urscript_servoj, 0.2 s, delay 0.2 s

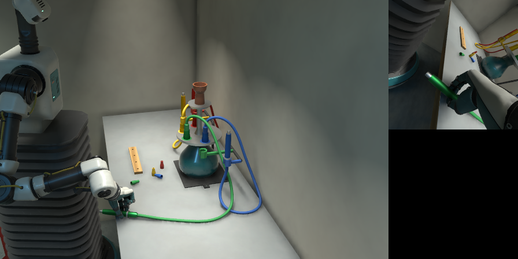R joints -7 40 117 70 -78 -69, 360 -272 16, 18 -2 -98, 13 99 0, 15, tips 16 34 124, 23 64 125, 6 63 125, -10 41 64, -21 39 57. Torso joints 330. Base. Camera 632 -1405 922, -1 90 -44, 100 2 1
servoj([-0.1136, 0.6898, 2.0445, 1.2180, -1.3602, -1.2056])
rq_move(216)
set_thumb([0.016, 0.034, 0.124])
set_index([0.023, 0.064, 0.125])
set_middle([0.006, 0.063, 0.125])
set_ring([-0.010, 0.041, 0.064])
set_little([-0.021, 0.039, 0.057])
set_torso([0.330])
set_base([0.000, 0.000, 0.0000])

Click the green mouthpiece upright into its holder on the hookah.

servoj([-0.1032, 0.7781, 2.1046, 1.2888, -1.3366, -1.1035])
rq_move(254)
set_thumb([0.018, 0.059, 0.114])
set_index([0.022, 0.050, 0.120])
set_middle([0.005, 0.049, 0.119])
set_ring([-0.010, 0.040, 0.060])
set_little([-0.021, 0.039, 0.054])
set_base([0.000, 0.000, 0.0001])
